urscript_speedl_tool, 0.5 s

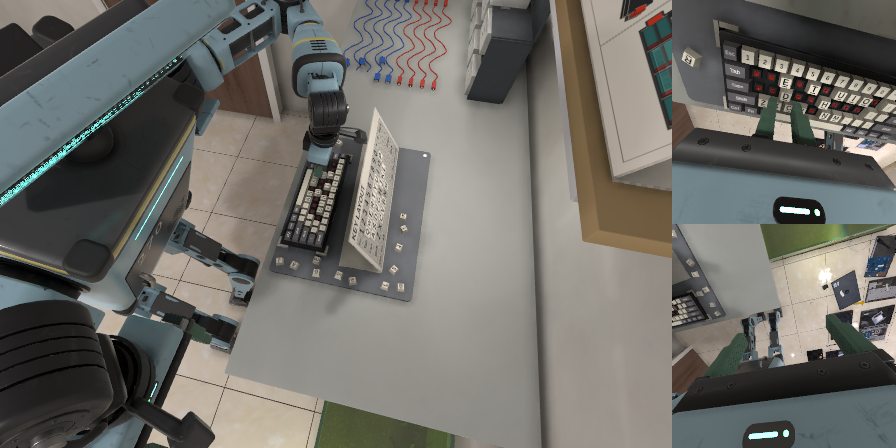R -188 435 16, 0 100 0, -24 0 -97, 110. L -53 714 546, -13 99 3, -22 0 -98, 21. Base. Camera 770, -1 88 47, 100 1 0

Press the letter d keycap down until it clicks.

speedl(in_tool([0.000, 0.000, 0.000, 0.00, 0.00, 0.00]), a=5) # right
rq_move(0) # right
speedl(in_tool([0.000, 0.000, 0.000, 0.00, 0.00, 0.00]), a=5) # left
rq_move(255) # left
set_base([0.000, 0.000, 0.000])
